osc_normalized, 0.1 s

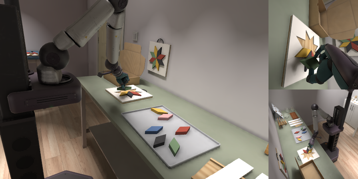R 501 137 79, 40 -25 -88, 55 84 1, 23, tips 17 20 106, 17 72 107, 6 45 63, -10 43 56, -22 42 51. Base. Camera -48 -748 465, 54 77 -35, 83 -55 8

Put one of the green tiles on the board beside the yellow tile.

[0.023, 0.118, -0.053, 0.001, 0.002, -0.070, 0.83, 0.000, 0.000, 0.000, 0.000, 0.000, 0.000, 0.000, 0.000, 0.000, 0.000, 0.000, 0.000, 0.000, 0.000, 0.000, 0.000, 0.000, 0.000]
